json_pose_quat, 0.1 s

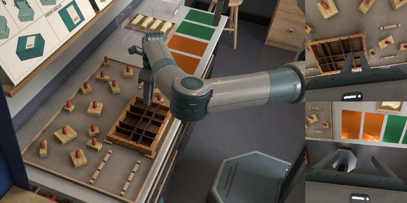R 482 -202 261, 0 0 -100, 0 -100 0, 128. L 604 274 81, 0 0 -100, 3 -100 0, 25. Base. Camera 251 1202 953, 25 -70 -66, -91 -40 8
{"right": {"position": [0.482, -0.202, 0.261], "rotation": [0.001, 1.000, 0.000, -0.001], "gripper": 0.128}, "left": {"position": [0.604, 0.274, 0.081], "rotation": [0.001, -1.000, -0.017, -0.001], "gripper": 0.025}, "base": [0.000, 0.000, 0.000]}

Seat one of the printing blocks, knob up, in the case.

{"right": {"rotation": [0.000, 1.000, 0.000, -0.001]}, "left": {"position": [0.592, 0.220, 0.081], "rotation": [0.001, -1.000, -0.004, 0.000]}}
